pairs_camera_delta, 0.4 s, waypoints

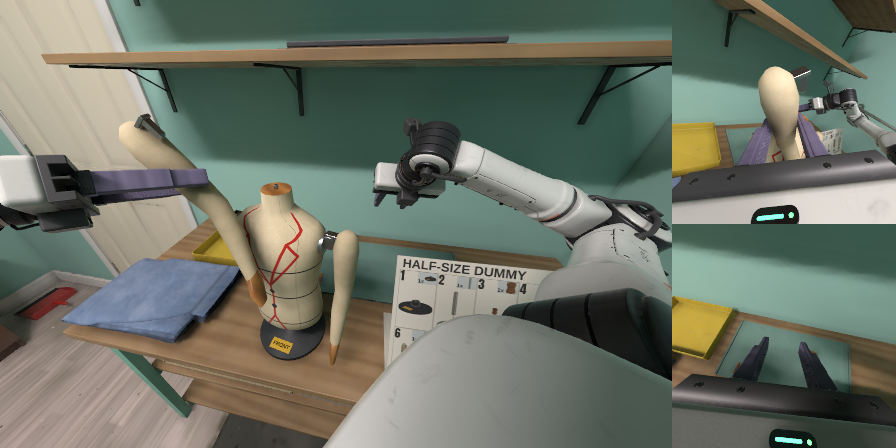R 140 -56 579, -1 20 98, 100 10 -1, 56. L -220 -66 351, 74 -21 64, 63 -9 -77, 45. Base. Head -47 33. Camera 595, 0 -84 -55

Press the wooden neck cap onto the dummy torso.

R: position x=+52 y=+75 z=+93 rotation rx=-6.3 ry=+19.1 rz=+14.7 | L: position x=-47 y=+69 z=+80 rotation rx=+12.2 ry=-17.3 rz=+12.0 grip=-10 | base forward=+0 left=+0 turn_left=+0.0
